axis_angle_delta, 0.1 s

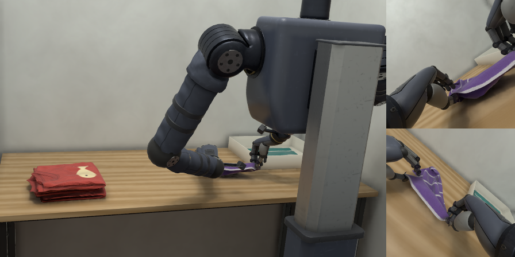R 537 -143 62, 5 10 -99, 98 17 7, 0, tips 16 46 123, 21 59 125, 4 56 125, -12 54 122, -28 56 110. L 582 33 58, 71 -20 -68, -67 12 -73, 15, tips 15 -29 124, 21 -57 126, 4 -60 125, -12 -63 121, -28 -65 110. Base. Camera -979 650 610, 92 -32 -24, -31 -95 7

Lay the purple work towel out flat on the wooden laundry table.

right position: 0.0 0.0 0.0; thumb: 0.0 1.0 -0.4; index: -0.1 -0.5 -0.1; middle: 0.0 -0.3 -0.1; little: 0.0 0.0 0.0
left position: -0.2 0.1 -0.2; rotation: -0.15 0.15 -0.98 0.2; gripper: 0.6; thumb: 0.0 -0.5 0.0; index: 0.0 0.6 0.0; middle: 0.0 0.5 0.0; ring: 0.0 0.4 0.0; little: 0.0 0.6 0.0
base: 0.0 0.0 0.0
